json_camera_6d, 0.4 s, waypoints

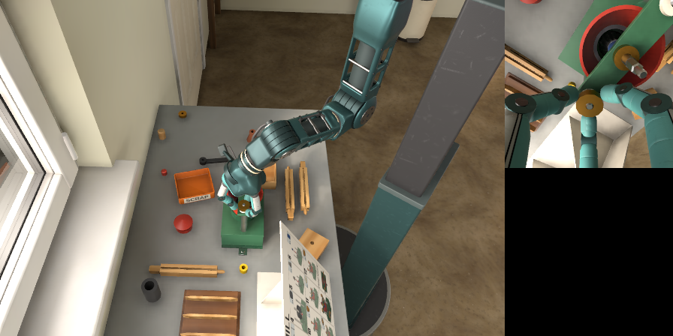R -22 91 1022, -3 63 78, 100 -5 8, 28, tips 0 -22 153, 20 12 153, -20 11 152. Base. Camera 1042, 3 -63 -78
{"arm": {"position": [-0.022, 0.091, 1.022], "rotation": [-0.086, -0.776, 0.625, 0.996, -0.046, 0.079], "gripper": 0.028, "thumb": [0.000, -0.022, 0.153], "index": [0.020, 0.012, 0.153], "middle": [-0.020, 0.011, 0.152]}, "base": [0.000, 0.000, 0.000]}

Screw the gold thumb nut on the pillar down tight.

{"arm": {"position": [-0.022, 0.091, 1.022], "rotation": [-0.085, -0.776, 0.625, 0.996, -0.046, 0.078], "gripper": 0.008, "thumb": [0.000, 0.003, 0.140], "index": [-0.010, -0.006, 0.133], "middle": [0.009, -0.005, 0.134]}, "base": [0.000, 0.000, 0.000]}
